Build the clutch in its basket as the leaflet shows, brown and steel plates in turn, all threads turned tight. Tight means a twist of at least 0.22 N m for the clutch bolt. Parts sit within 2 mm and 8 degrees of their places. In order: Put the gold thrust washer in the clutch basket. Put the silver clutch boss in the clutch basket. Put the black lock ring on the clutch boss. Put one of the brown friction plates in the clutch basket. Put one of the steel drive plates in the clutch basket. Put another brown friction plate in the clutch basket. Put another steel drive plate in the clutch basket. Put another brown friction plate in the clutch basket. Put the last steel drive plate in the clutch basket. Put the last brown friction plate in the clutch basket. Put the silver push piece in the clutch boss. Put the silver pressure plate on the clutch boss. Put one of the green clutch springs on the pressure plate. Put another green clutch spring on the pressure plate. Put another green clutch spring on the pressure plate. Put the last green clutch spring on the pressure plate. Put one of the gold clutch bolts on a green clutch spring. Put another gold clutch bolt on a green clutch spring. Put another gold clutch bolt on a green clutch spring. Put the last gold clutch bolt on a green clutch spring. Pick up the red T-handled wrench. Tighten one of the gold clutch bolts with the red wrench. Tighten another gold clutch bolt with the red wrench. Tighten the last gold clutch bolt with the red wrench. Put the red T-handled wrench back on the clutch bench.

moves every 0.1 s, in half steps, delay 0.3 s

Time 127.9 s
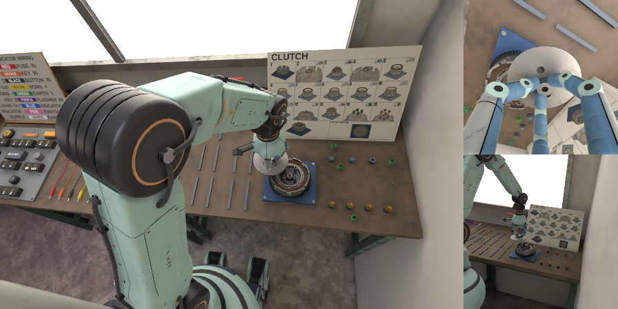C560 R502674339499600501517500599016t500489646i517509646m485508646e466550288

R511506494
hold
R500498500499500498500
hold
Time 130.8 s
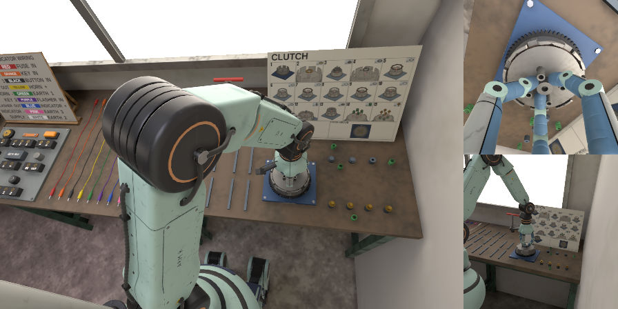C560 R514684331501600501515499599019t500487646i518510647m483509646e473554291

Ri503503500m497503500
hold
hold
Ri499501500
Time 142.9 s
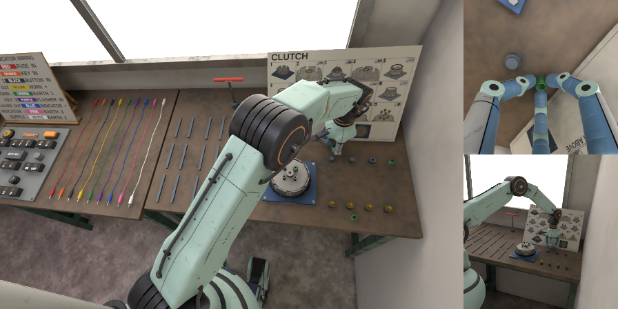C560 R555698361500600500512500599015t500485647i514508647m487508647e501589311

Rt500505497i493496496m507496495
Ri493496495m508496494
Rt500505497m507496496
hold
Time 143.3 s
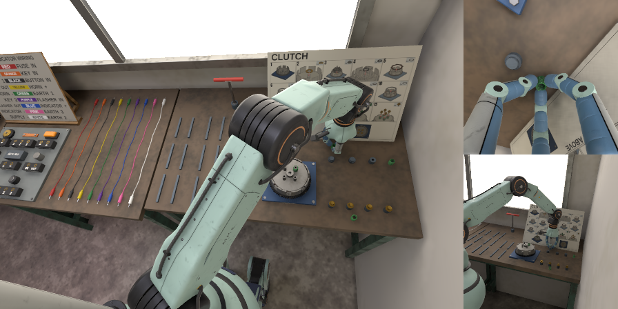C560 R555698361500600500512500599012t500486648i513507648m488507648e500589311

Rm506496497
hold
hold
hold
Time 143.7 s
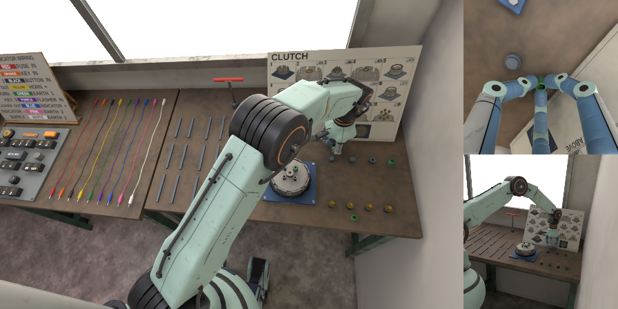C560 R555698361500600500512500599011t500486646i512507646m489507646e500589311

R496498497
R481486490
R462470480
R441454468500502500500
R425444459
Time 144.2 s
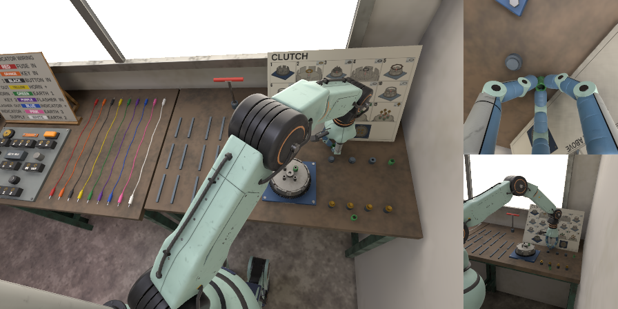C560 R554698360500600500512500599011t500486646i512507646m489507646e500589310

R419440456
R415440453498502501500
R412442452498504501500
R412448452
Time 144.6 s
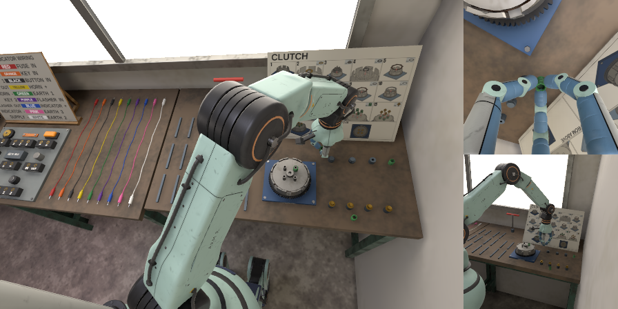C560 R540688353500600500512500599011t500486646i512507646m489507646e492575306

R412460452499502503500
R420474457
R444496469
R468514483
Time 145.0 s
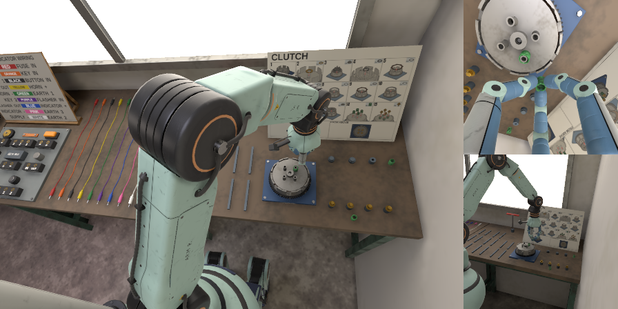C560 R524677344501600500514500599011t500486646i512507646m489507646e477558295

R487516493
hold
hold
hold
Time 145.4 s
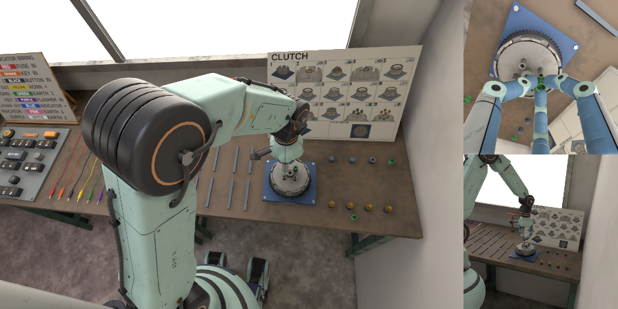C560 R511676337500600500515500599011t500486646i512507646m489507646e470552289

R500502500
R500506500
R500512500
R500518500
R500520500
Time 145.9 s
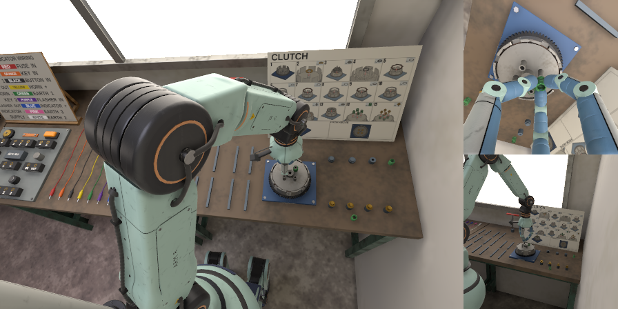C560 R511676337499600500515500599011t500486646i512507646m489507646e470553290

R500518500
hold
hold
hold
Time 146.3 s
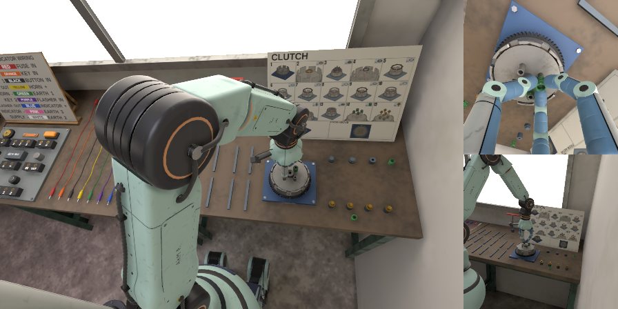C560 R511680337499600500515500599011t500486646i512507646m489507646e471554291

Rt500503499i497499499m503498498
Rt500501500i499500500m501500500
Rt500498500i502501500m498501500
Rt500496500i503502500m497502500
hold
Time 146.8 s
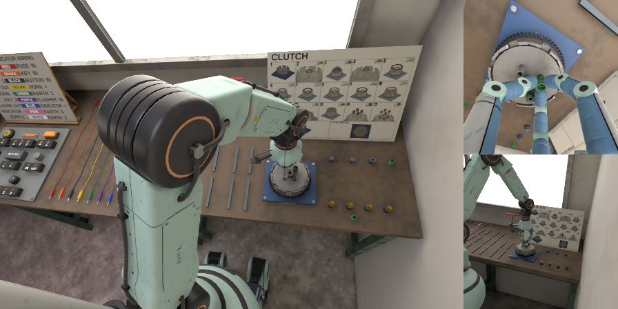C560 R511681337499600500515500599011t500486646i512507646m488507646e472554292

Ri502501500m497501500
Rm498501500
hold
hold
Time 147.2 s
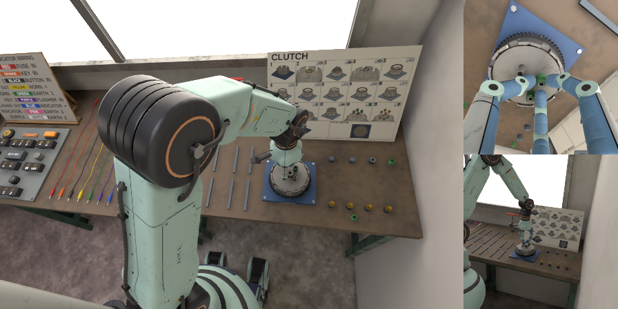C560 R511681337499600500515500599018t500483647i515508646m486508647e472554292

hold
R503480496t500498500i501501500m499501500
R510462490500502500500
R537464468
R565480448500504500500
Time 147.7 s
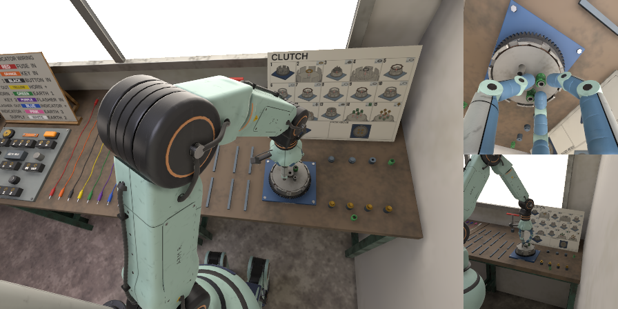C560 R511680337499600500515500599020t500482647i516509646m484509647e472554292

R582498437499506498500
R582512432497506499500
R582520432497506499500
R583526434499506498500
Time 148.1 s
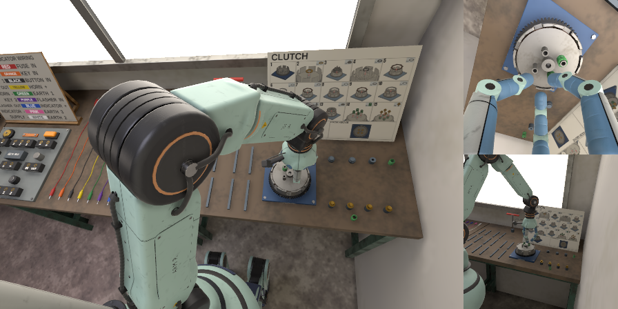C560 R521674329499600500517500599023t500480647i517510646m483510647e472552287

R581532435499506498500
R579536436499506498500
R576540440499506498500
R569542444
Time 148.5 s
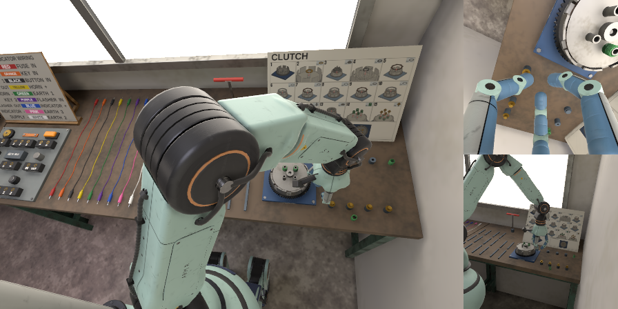C560 R536678316499600500521500598023t500480647i517510646m483510647e482555285

R551540456499504498500
R533534473
R515518490
R505506497
